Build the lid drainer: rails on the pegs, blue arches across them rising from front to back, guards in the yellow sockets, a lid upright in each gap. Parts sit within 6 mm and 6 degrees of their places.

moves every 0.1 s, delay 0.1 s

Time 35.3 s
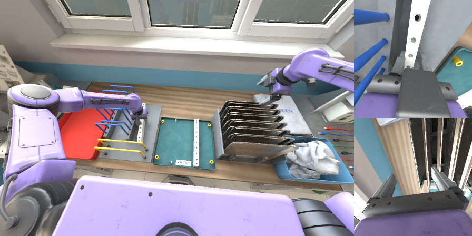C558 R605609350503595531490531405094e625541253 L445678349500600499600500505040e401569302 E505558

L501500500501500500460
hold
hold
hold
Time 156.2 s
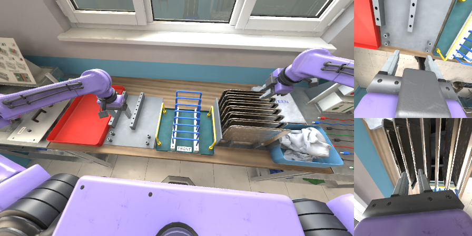C558 R605609348503595530491530405028e621535250 L433628329500600499600500491070e376557268 E505558

hold
hold
hold
hold
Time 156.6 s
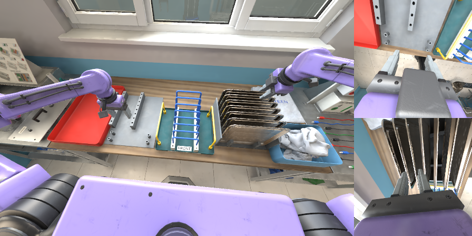C558 R606608349503595531491531405028e622536253 L433627330500600500600500491070e376557271 E505558

R501506504
R501510503
R501516503
R501522504
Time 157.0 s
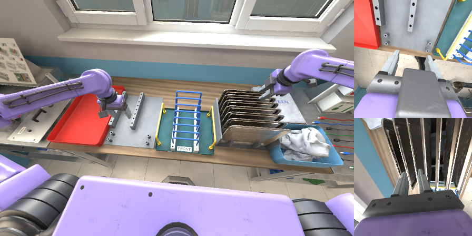C558 R606611350503595531491531405028e622536254 L433627330500600500600500491070e376557270 E505558

R500526505
R500528505
R500526504
R500522502
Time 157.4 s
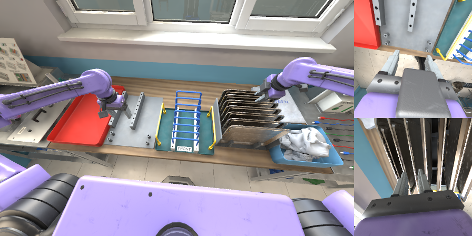C558 R606619351503595530491531405028e621538257 L433627330500600500600500491070e376557270 E505558

R500515501
hold
hold
R500501500
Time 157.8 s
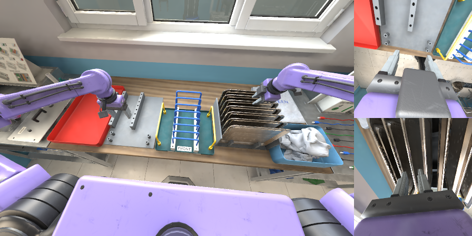C558 R606623351503595531491531405028e621539259 L433627330500600500600500491070e376557270 E505558

hold
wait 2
R500511503
R500521506501499501500
R500529508e500513514
